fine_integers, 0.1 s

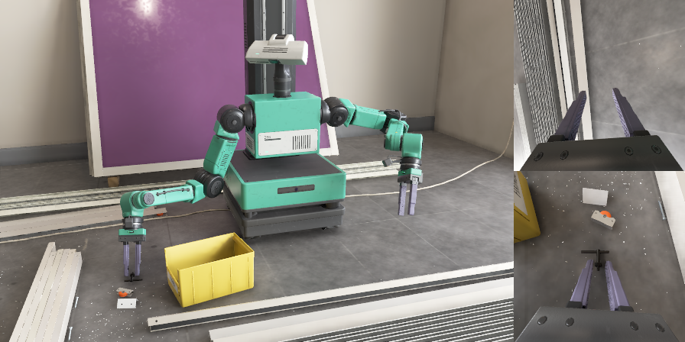R 312 -588 15, 49 -10 -87, -21 -98 0, 23. L 456 295 177, 40 -26 -88, -91 0 -41, 50. Camera 1699 -517 791, -92 23 -31, 25 97 -2
31183,-58782,1523,29690,-3197,7919,2269,45645,29509,17740,-20178,21421,-7223,4987

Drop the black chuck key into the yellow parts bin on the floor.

31199,-58795,1552,29678,-3196,7929,65,45643,29501,17740,-20181,21420,-7236,4987
